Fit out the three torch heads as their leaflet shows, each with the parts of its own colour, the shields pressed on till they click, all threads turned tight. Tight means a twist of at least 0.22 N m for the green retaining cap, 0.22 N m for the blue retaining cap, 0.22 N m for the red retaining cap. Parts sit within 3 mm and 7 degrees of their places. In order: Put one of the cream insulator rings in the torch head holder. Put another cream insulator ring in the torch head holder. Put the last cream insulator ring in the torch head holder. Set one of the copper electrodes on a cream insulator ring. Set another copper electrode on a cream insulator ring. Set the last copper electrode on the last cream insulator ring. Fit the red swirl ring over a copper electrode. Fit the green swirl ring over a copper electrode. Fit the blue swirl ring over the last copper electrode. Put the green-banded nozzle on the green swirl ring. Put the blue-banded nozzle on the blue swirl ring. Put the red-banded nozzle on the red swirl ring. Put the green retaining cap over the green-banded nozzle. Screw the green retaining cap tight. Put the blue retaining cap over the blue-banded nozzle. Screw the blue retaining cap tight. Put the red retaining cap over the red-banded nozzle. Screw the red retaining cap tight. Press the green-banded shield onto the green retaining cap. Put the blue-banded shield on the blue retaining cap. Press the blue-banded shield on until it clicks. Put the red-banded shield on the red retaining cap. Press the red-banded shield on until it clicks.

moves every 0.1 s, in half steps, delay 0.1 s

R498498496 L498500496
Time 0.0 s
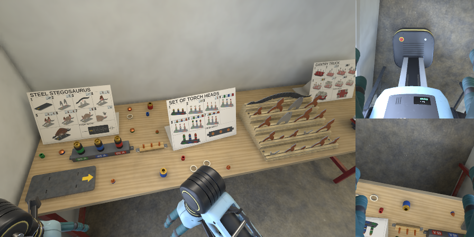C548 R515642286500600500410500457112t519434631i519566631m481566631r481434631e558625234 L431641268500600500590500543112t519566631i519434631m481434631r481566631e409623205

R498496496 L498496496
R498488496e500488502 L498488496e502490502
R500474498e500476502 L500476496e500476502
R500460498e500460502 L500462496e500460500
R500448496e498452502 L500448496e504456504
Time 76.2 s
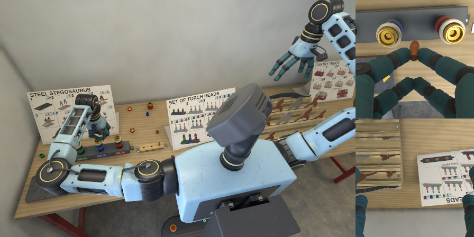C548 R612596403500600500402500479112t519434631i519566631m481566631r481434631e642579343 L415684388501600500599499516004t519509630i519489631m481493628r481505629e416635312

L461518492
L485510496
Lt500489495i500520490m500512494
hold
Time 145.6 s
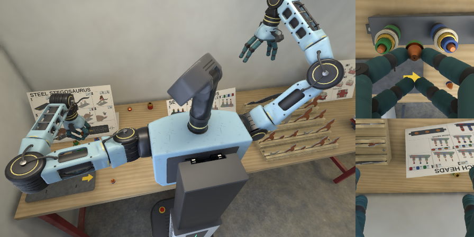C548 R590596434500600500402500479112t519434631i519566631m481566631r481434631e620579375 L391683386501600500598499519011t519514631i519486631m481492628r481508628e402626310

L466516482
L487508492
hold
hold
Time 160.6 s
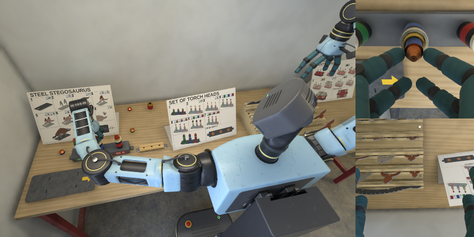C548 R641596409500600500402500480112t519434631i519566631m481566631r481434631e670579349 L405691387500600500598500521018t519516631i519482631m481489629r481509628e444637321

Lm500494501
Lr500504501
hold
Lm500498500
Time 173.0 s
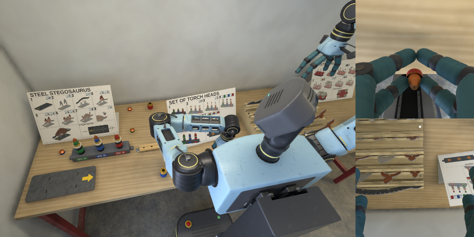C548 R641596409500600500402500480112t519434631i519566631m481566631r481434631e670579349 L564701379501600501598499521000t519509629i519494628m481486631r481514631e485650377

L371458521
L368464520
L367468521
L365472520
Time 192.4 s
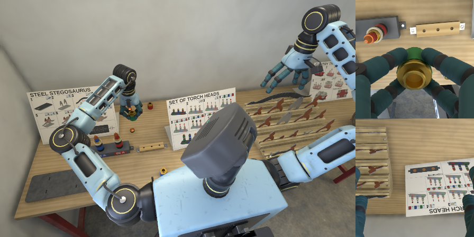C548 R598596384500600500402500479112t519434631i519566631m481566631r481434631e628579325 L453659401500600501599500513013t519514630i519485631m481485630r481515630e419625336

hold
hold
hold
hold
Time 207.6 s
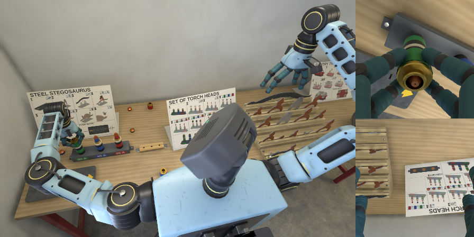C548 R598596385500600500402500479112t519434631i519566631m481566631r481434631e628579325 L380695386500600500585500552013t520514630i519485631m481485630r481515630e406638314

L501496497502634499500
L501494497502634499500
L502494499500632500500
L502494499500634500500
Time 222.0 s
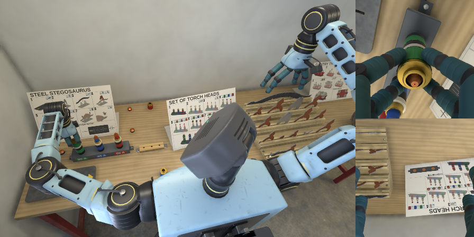C548 R598596385500600500402500479112t519434631i519566631m481566631r481434631e628579325 L380694386500600500453500588014t519514630i519484631m481485630r481515630e406639314

L501496497500550500500
L501496497501548502500
L501496497501548502500
L501496497500548500500
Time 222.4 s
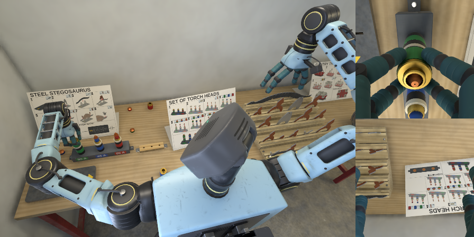C548 R598596385500600500402500479112t519434631i519566631m481566631r481434631e628579325 L380694386501600500482500598014t519514630i519484631m481486630r481515630e406639314

L501496497500548500500
L501496497502548499500
L501496497502548499500
L501496497502548499500
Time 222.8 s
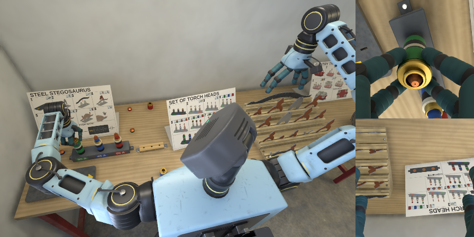C548 R598596385500600500402500479112t519434631i519566631m481566631r481434631e628579325 L380695386500600500515500599014t520514630i519484631m481486630r481515630e406639314

L499496498500546500500t498489496i501521490m501514494r501482492
L499496498501538502500t499489495i500520491m500515493
L500496500501528502500
L501498497500496500500
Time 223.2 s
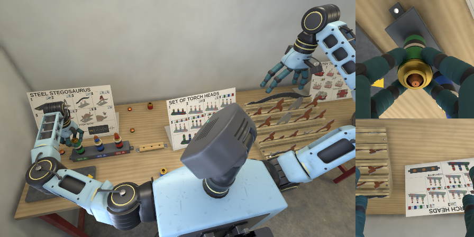C548 R598596385500600500402500479112t519434631i519566631m481566631r481434631e628579325 L380695386500600500541500591013t520513630i519484631m481487630r481515630e406639314

hold
hold
hold
hold
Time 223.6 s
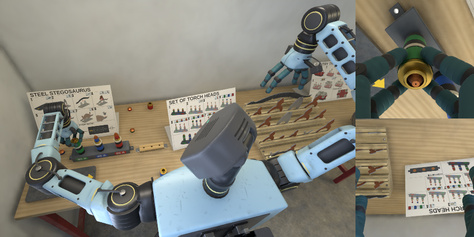C548 R598596385500600500402500479112t519434631i519566631m481566631r481434631e628579325 L380695385500600500540500592013t520513630i519485631m481487630r481514630e406639314

Lt499489496i500519492r500484493
Lt499494498i500513495m500508496r500490496
Lt499504500i500500498m500497499r500502499
Lt499510501i500492500m500489501r500510501
Lt499511501i500491500m500488501r500511501
L502498499t499510501i500491501m500488502r500511501
Lt499504501i500495501m500494501r500506501
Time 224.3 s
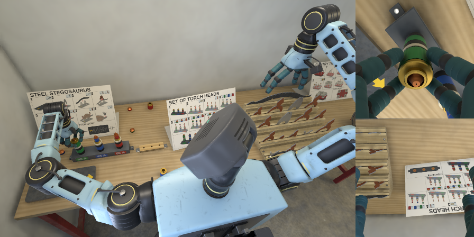C548 R598596384500600500402500479112t519434631i519566631m481566631r481434631e628579325 L379694385500600500540500592027t520522631i519479631m481480630r481521631e406639314

Li500499500m500498500r500501500
Lt499499500
Lm500501500
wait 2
L502468499t500502500i500498500m500498500r500502500
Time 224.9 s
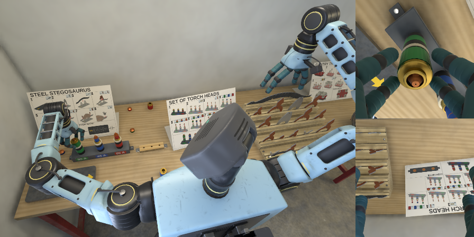C548 R598596385500600500402500479112t519434631i519566631m481566631r481434631e628579325 L380695386500600500539500592034t518525631i519475631m481475631r481526631e406639314

L506440498
L530424492500504500500i500498500
L561430483500510500500
L594450475500516500500
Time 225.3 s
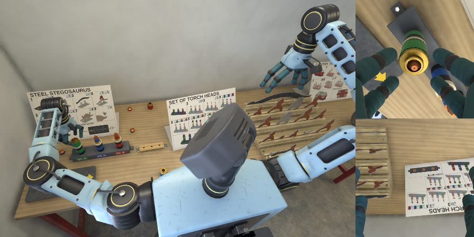C548 R598596385500600500402500479112t519434631i519566631m481566631r481434631e628579325 L381687385500600500540500592037t518527631i519474631m481473631r481527631e406637313

L617474470500522500500
L629490466499526498500
L634500466498528497500
L635504465498530497500
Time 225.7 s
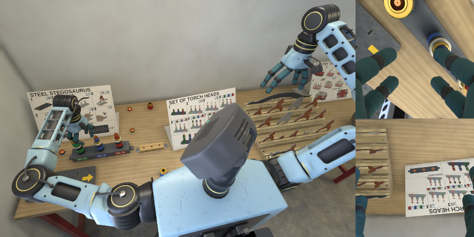C548 R598596384500600500402500479112t519434631i519566631m481566631r481434631e628579325 L400680381499600501551500586038t518527631i519473631m481473631r481527631e404636305

L636506466498532497500
L635508465499534498500
L635510465499536498500
L635512465499536498500
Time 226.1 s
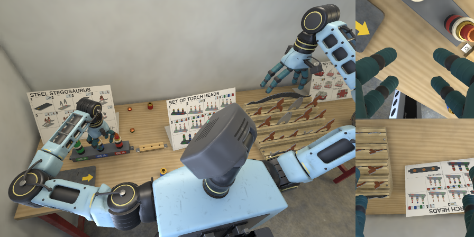C548 R598596385500600500402500479112t519434631i519566631m481566631r481434631e628579325 L423681376499600500566500575038t518527631i519473631m481473631r481527631e403636303

L635514465498536497500e507508532
L635518467498536497500e511506545
L635522467498536497500
L632526467499536498500
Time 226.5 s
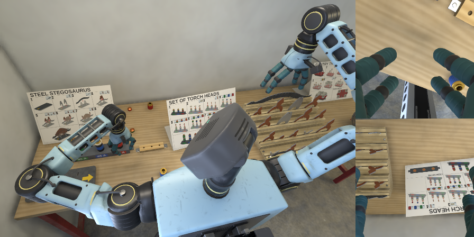C548 R598596385500600500402500479112t519434631i519566631m481566631r481434631e628579325 L447684370499600500581501558038t518527631i519473631m481473631r481527631e404637308

L631532465501534497500
L629540466501532497500
L626550466501530497500
L617564470499528498500
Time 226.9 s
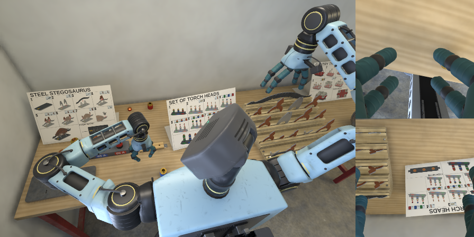C548 R598596385500600500402500479112t519434631i519566631m481566631r481434631e628579325 L470689365499600500592501540038t518527631i519473631m481473631r481527631e409641320

L602576473499526498500
L573582480501522497500
L544576487501516497500
L520550491
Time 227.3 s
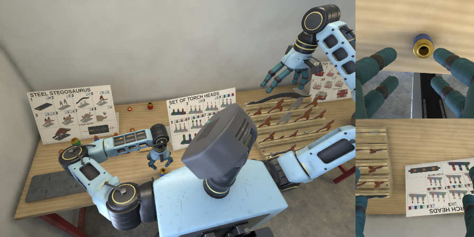C548 R598596385500600500402500479112t519434631i519566631m481566631r481434631e628579325 L487700361499600500596501526038t518527631i519473631m481473631r481527631e418649332

L507524493
L501506497502502499500
L499502498
hold
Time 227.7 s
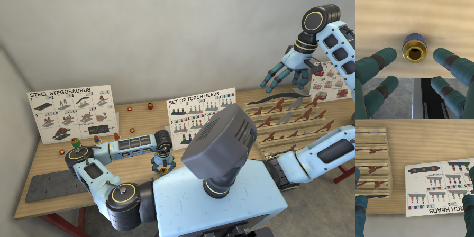C548 R598596385500600500402500479112t519434631i519566631m481566631r481434631e628579325 L491708360500600500598500521038t518527631i519473631m481473631r481527631e420652333

L501502497
L499514498
L500530500
L498546501
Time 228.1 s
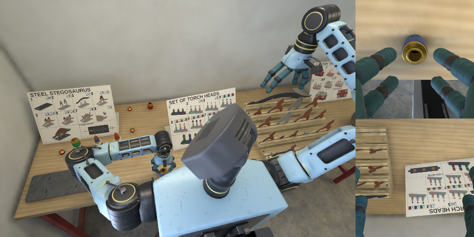C548 R598596385500600500402500479112t519434631i519566631m481566631r481434631e628579325 L491710360500600500598500521038t518527631i519473631m481473631r481527631e420653333

L498556501
L500554500
L499544498
L499528498
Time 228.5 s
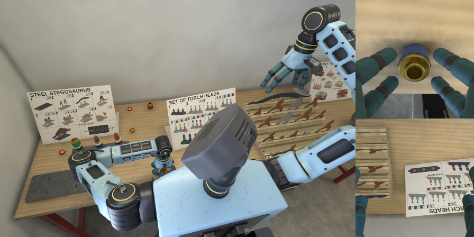C548 R598596385500600500402500479112t519434631i519566631m481566631r481434631e628579325 L491718361500600500598500521038t518527631i519473631m481473631r481527631e421656332

hold
hold
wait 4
L498500497
hold
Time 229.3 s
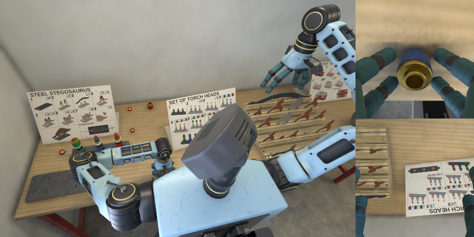C548 R598596385500600500402500479112t519434631i519566631m481566631r481434631e628579325 L491722361500600500598500521038t518527631i519473631m481473631r481527631e421658332

hold
hold
Lt500494500i500506500m500506500r500494500
Lt500488500i500512500m500512500r500488500
Lt500488500m500512500r500488500
